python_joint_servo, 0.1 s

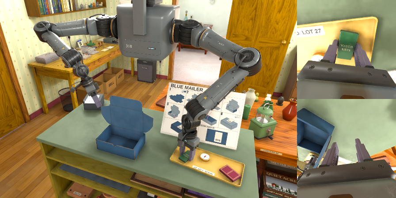R joints 84 68 -113 137 -55 -9 17, 261 -199 167, -8 34 -94, -72 -67 -18, 46. L joints 75 61 -123 108 -47 -20 -73, 329 343 17, 0 0 -100, -42 -91 0, 46. Torso joints 754. Base. Camera 1139 438 763, -82 -31 -47, -35 94 1
right.servo_j([1.465, 1.184, -1.978, 2.393, -0.952, -0.158, 0.294])
right.gripper.move(0.046)
left.servo_j([1.305, 1.058, -2.145, 1.890, -0.823, -0.358, -1.274])
left.gripper.move(0.046)
torso.move(0.754)
base.move(0.000, 0.000, 0.000)

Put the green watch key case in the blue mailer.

left.gripper.move(0.035)
